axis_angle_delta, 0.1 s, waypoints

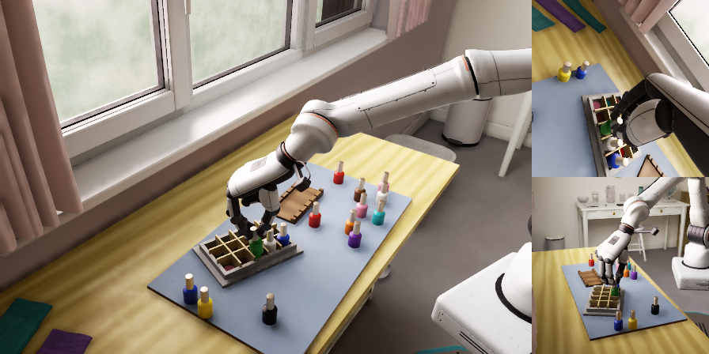R 483 464 107, 0 -10 -100, 70 71 -7, 4, tips 21 53 176, 34 80 178, 9 78 178, -14 61 79, -31 59 72. Camera -210 923 782, 69 -48 -54, -55 -83 3

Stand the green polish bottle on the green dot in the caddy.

position: 0.2 -0.4 -0.4; rotation: 0.99 -0.02 -0.10 2.7; gripper: 0.0; thumb: 0.3 1.0 -0.3; index: -0.2 -0.8 -0.2; middle: 0.0 -0.1 0.0; ring: 0.0 0.0 -0.1; little: 0.1 -0.1 0.0
